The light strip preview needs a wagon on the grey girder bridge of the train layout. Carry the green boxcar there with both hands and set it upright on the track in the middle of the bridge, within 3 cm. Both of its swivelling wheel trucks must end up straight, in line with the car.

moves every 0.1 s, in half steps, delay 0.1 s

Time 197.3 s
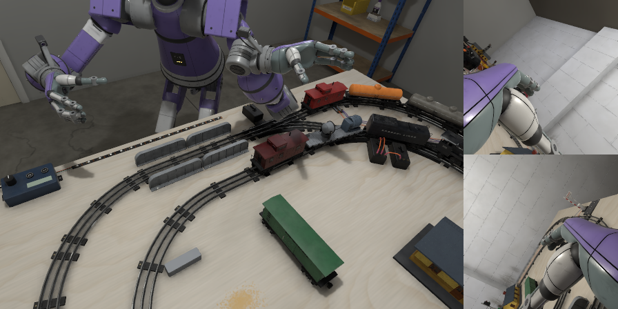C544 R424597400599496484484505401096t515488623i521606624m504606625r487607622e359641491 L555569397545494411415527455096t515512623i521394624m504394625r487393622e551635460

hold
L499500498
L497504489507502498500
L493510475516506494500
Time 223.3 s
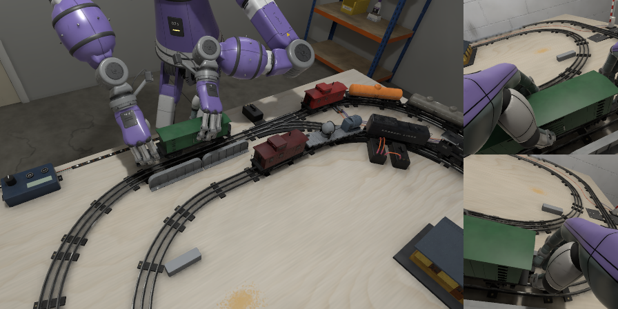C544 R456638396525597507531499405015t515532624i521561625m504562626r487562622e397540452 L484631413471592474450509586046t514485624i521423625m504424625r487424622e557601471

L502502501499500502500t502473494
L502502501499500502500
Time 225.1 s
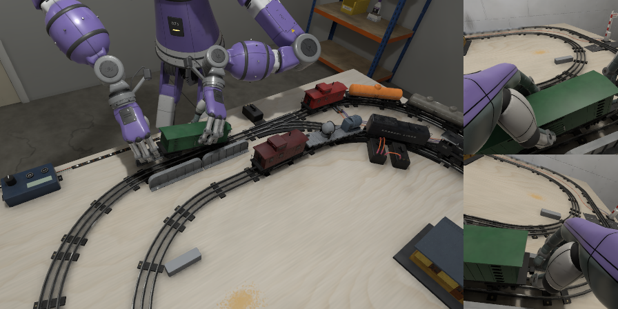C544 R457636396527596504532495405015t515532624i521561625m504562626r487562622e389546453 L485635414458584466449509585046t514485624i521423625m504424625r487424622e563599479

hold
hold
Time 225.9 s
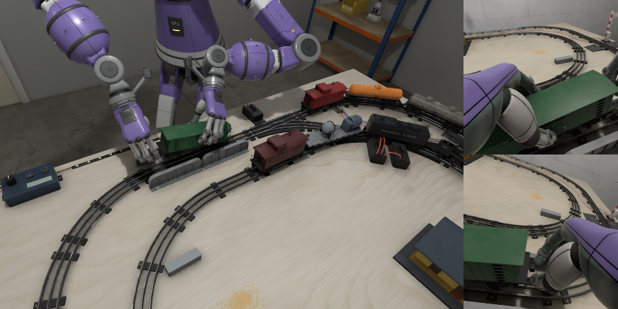C544 R457636396527596504532495405015t515532624i521561625m504562626r487562622e389546453 L485635414458584466449509585046t515485624i521423625m504424625r487425622e563599479

hold
R501508504e494512500 L500502500501498498500
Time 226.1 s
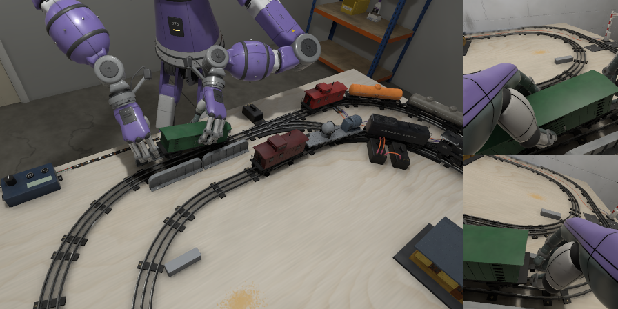C544 R457636396527596504532495405015t515532624i521561625m504562626r487562622e389546453 L485635414458584466449509585046t515485624i521423625m504424625r487425622e563599479

R501516504501502502500e494520500 L500506500503496497500
R499520504e496522499 L498508499504496495500
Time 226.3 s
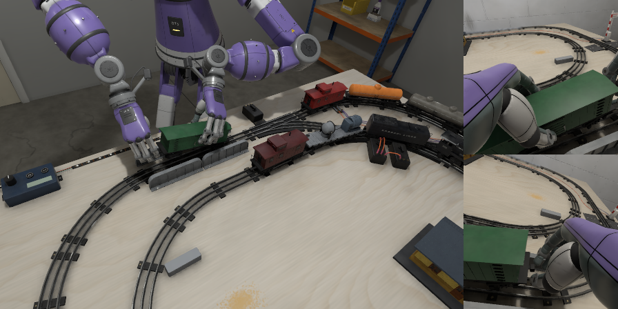C544 R457637397527596504532495405015t515532624i521561625m504562626r487562622e388548453 L485636414459585466448509585046t515485624i521423625m504424625r487425622e562600478

R498516499501500502500e498518499 L496506499504500495500
R500520500502500501500e501520498 L496508499504500493500
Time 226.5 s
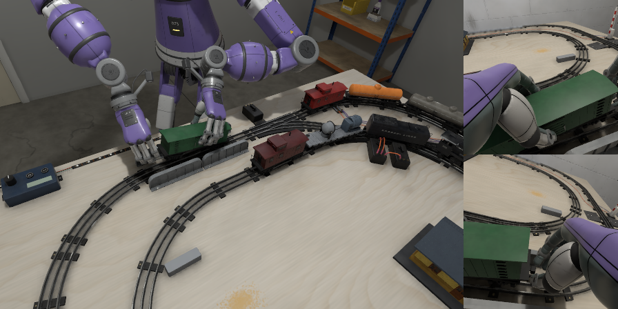C544 R457639397526596504531496405015t515532624i521561625m504562626r487562622e388550453 L485637414461586467447509585046t515485624i521423625m504424625r487425622e561601478

R499518498502500501500e501520498 L497508497504500493500
R498520499e498520499 L497508497504500493500
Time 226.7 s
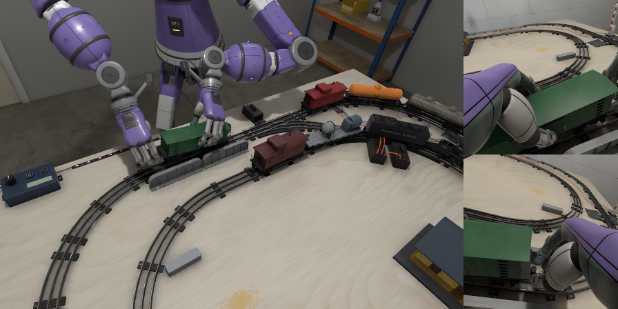C544 R457641396526597505531496405015t515532624i521561625m504562626r487562622e388552452 L485638414464588468448509585046t515485624i521423625m504424625r487425622e560603477

R498518499502500501500e500518500 L497506497504500493500
R498516499e500516500 L496506499506500493500
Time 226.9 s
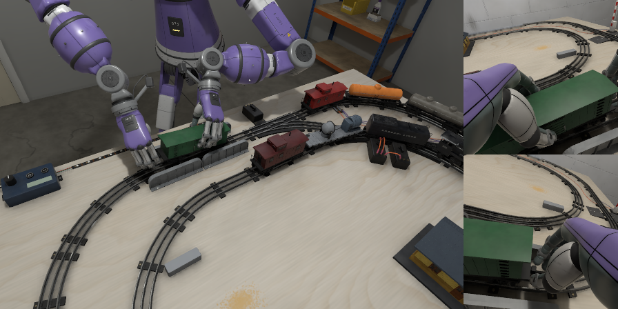C544 R456643396526597506531497405015t515532624i521561625m504562626r487562622e388553452 L484638413465589469448509585046t515485624i521423625m504424625r487425622e559603476

R501516498502500501500e502518499 L496506499506500493500
R501516498e500518500 L498504499504500493500
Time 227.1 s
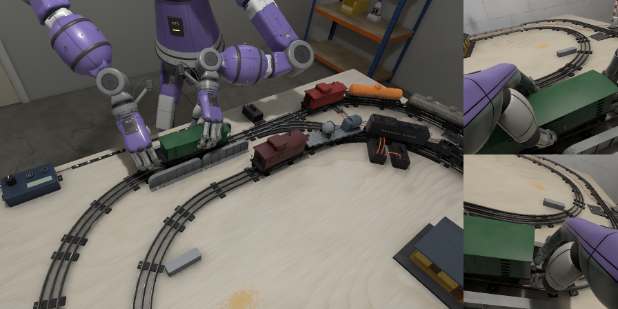C544 R456645396525597506531498405015t515532624i521561625m504562626r487562622e388555452 L484640413468590472448508585046t515485624i521423625m504424625r487425622e557604475

R500514500502500501500e500516500 L498504499504500493500
R500512500e499514502 L498504499504500495500t501472494r500503500
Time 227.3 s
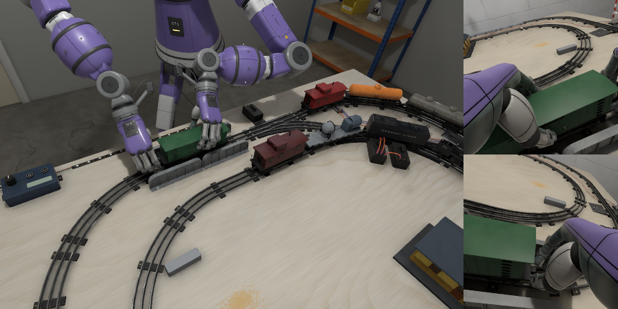C544 R456647396525597507531499405015t515532624i521561625m504562626r487562622e388557452 L484640413471592473448509585046t515485624i521423625m504424625r487425622e556605474

R500508500501502502500e498514501 L498502499503500497500
R500506500e496514501 L498502499
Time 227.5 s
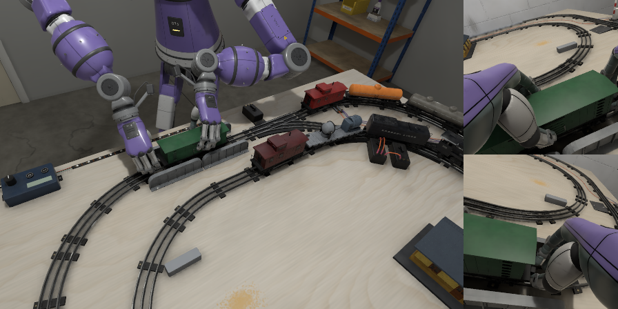C544 R456648396525597507531499405015t515532624i521561625m504562626r487562622e388559452 L484641413472593474449508585046t515485624i521423625m504424625r487425622e555605473

R500506500e496512501 L498502499501500498500
Re498506501 L500502500
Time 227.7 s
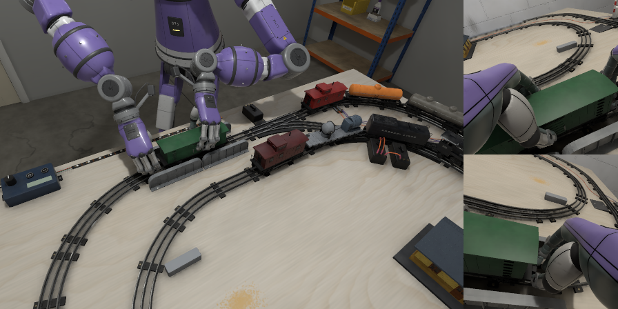C544 R456649396524597508531500405015t515532624i521561625m504562626r487562622e388559452 L484641413473593475449508585046t515485624i521423625m504424625r487425622e555605473

hold
hold
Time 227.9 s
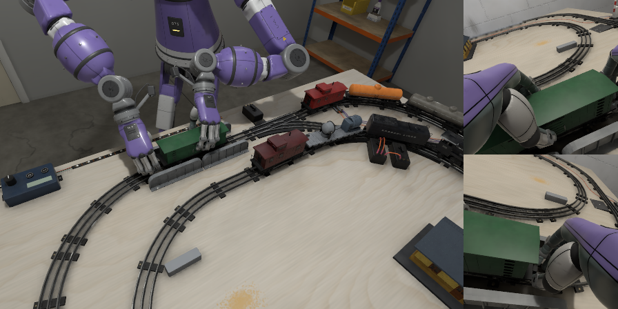C544 R456649396524597508531500405015t515532624i521561625m504562626r487562622e387560453 L484641413473593475449509585046t515485624i521423625m504424625r487425622e554605473

hold
hold
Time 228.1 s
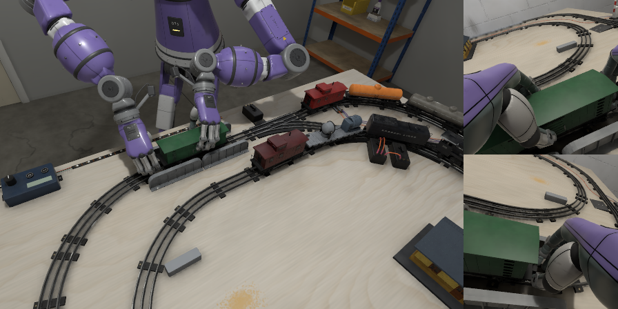C544 R456649396524597508531500405015t515532624i521561625m504562626r487562622e387560453 L484641413473593475449509585046t515485624i521423625m504424625r487425622e555605473

R501500496e498508501
Re497510503
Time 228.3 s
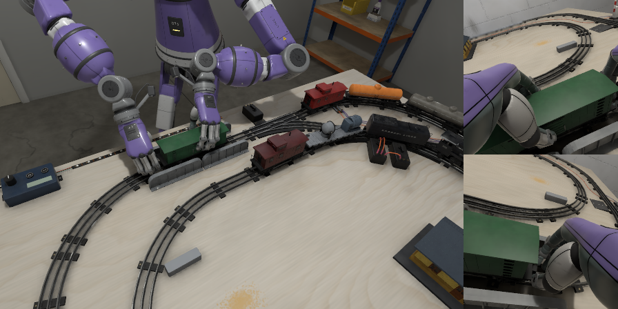C544 R456649396524597508531500405015t515532624i521561625m504562626r487562622e387561453 L484641413473593475449509585046t515485624i521423625m504424625r487425622e555605473

R501500496e498510501
R503498497e498508501
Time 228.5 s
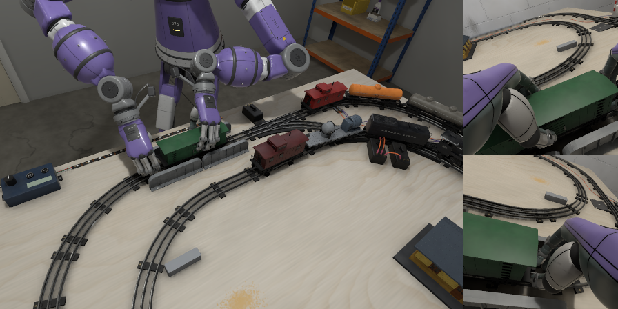C544 R456649396524597508530500405015t515532624i521561625m504562626r487562622e387562453 L484641413473593475449509585047t515485624i521423625m504424625r487425622e554605473

R502502499e498510501
R502498499e498506501
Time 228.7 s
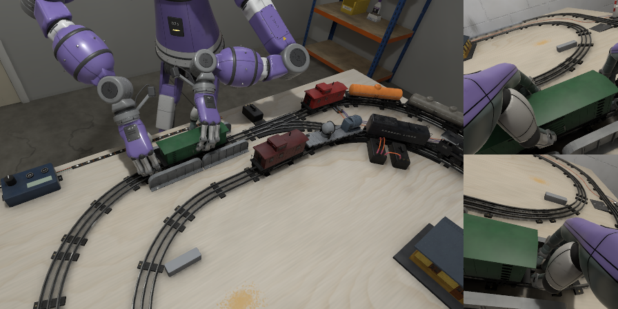C544 R457649395524597508531500405015t515532624i521561625m504562626r487562622e387563453 L484641413473593475449509585047t515485624i521423625m504424625r487425622e554605473

Re498504501
hold
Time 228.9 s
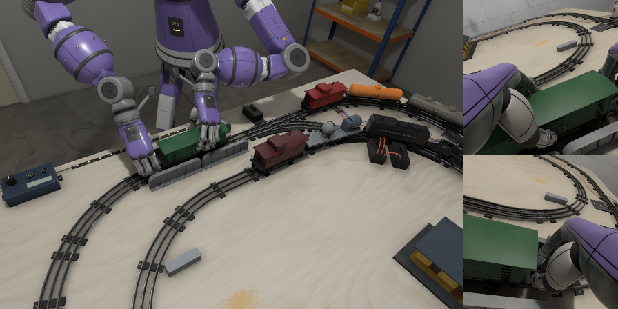C544 R457649395524597508531500405015t515532624i521561625m504562626r487562622e386563453 L484641413473593475449509585046t515485624i521423625m504424625r487425622e554605473

hold
hold
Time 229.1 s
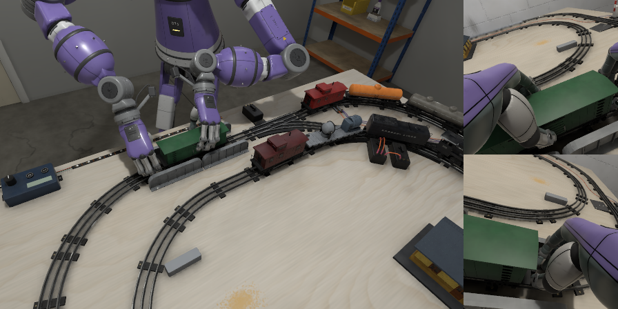C544 R457649395524597508531500405015t515532624i521561625m504562626r487562622e386563453 L484641413473593475449509585047t515485624i521423625m504424625r487425622e554605473

Rt500496500i500504500m500504500r500504500 Lt500482497i500510499m500505499
Rt500493500i500507500m500507500r500507500 Lt500496500i500502500m500501500r500501500
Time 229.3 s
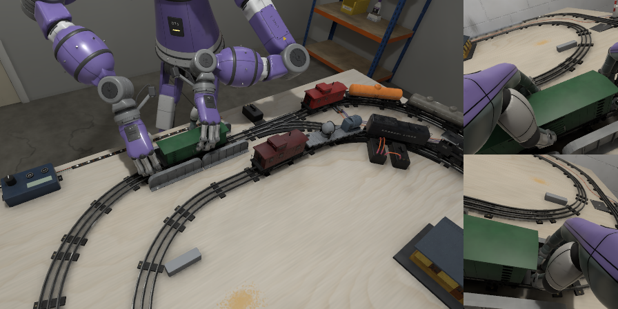C544 R457649395524597508531500405015t515532624i521561625m504562626r487562622e386563453 L484641413473593475449509585047t515485624i521423625m504424625r487425622e554605473

Lt500501500i500499500m500499500r500499500
L500502500t500501500i500499500m500498500r500498500
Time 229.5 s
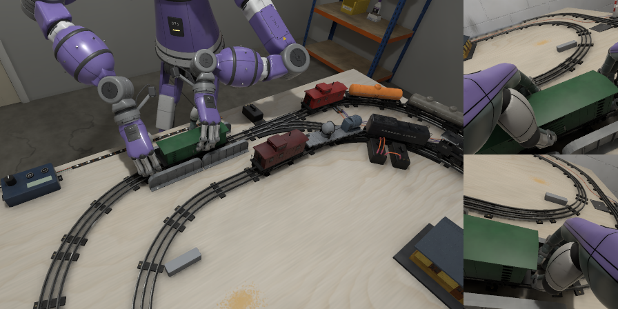C544 R457649395524597508531500405024t515528624i521566625m504566626r487566622e386563453 L484641413473593475449509585048t515486624i521423626m504424625r487425622e554605473

Lt500501500i500498500m500498500r500497500
Lt500502500i500498500m500497500r500497500
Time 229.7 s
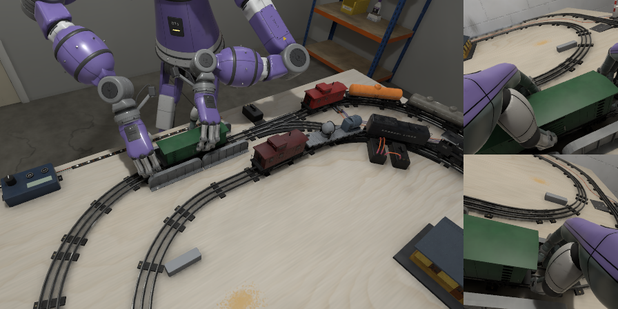C544 R457649395524597508531500405027t515526624i521568625m504567625r487568622e386563453 L484641413473593475449509585050t515487624i521422626m504423625r487424622e555605473

Lt500504500i500495500m500496500r500494500
Rm500502500 Lt500502500i500496500
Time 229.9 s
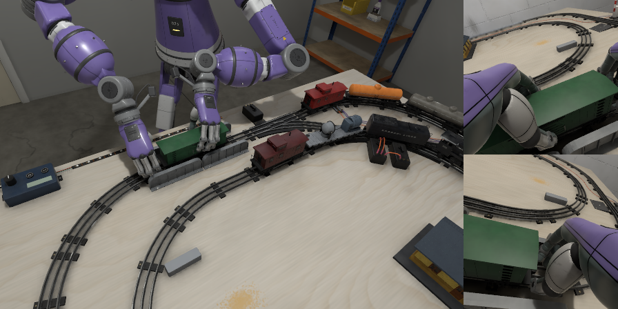C544 R457649395524597508530500405028t515525624i521568625m504567625r487569622e386563453 L484641413473593475449509585053t515489624i521420626m504421625r487421622e555605473

Li500498500
Rm501503500 Lt500499500
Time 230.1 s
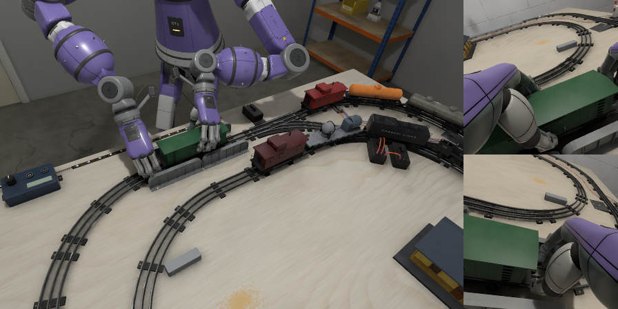C544 R457649395524597508530500405028t515525624i521568625m504567625r487569622e386563453 L484641413473593475449509585058t515490624i521417626m504418625r487418622e555605473

L500498500t500503500i500497500m500495500r500496500
R501498498 L500496500t500504500i500495500m500494500r500495500
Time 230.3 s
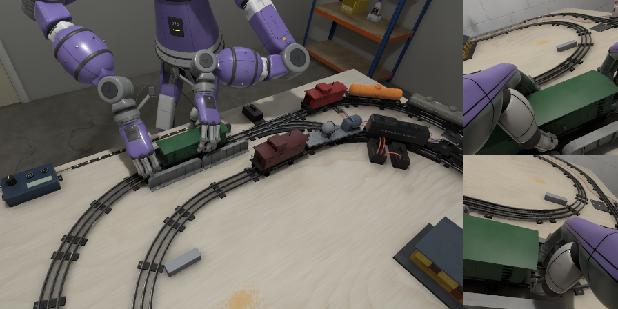C544 R457649395524597507530500405028t515525624i521568625m504567625r487569622e386563453 L484641413473593475449509585057t515490624i521417626m504418625r487417622e555605473

R502494499m500504501e495504503 L501494498r500495500
R502490499e493506504 L501492498
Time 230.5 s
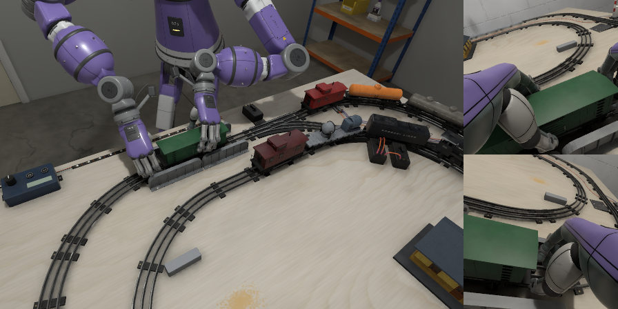C544 R457648395524597507530500405028t515525624i521568625m505567625r487569622e386564453 L484641413473593475449509585064t515493624i521414626m504414625r487413622e554605473

R500486500e491500504 L500486500
R496478499 L500478500
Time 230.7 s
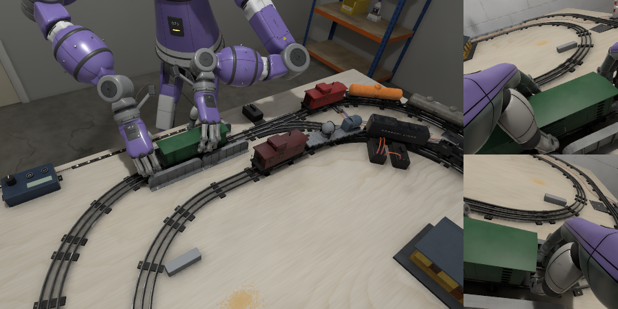C544 R457647395524597507530500405029t515525624i521568625m504569625r487569622e385564454 L484640413473593475449509585066t515494624i521412626m504412625r487412622e555605472

R494470498 L502470499
R491456495m500498500 L505460497
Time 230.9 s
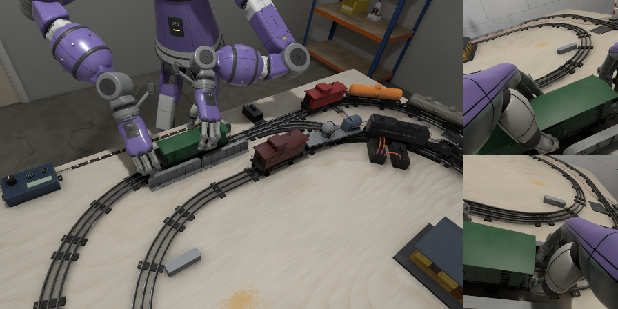C544 R457645395524597507530500405029t515525624i521568625m504571626r487569622e384562454 L484637413473593475449509585066t515494624i521412626m504412625r487412622e555604472

R487444496 L508450494
R476428495 L517440490e512470481
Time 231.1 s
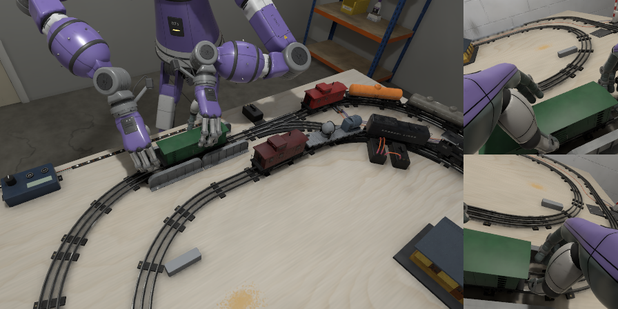C544 R455639394524597507531500405029t515525624i521568625m504570626r487569622e382557454 L484632413473593475449509585067t515494624i521412626m504412625r487412622e555603470

R470420497 L528434483
R460420501 L543436475
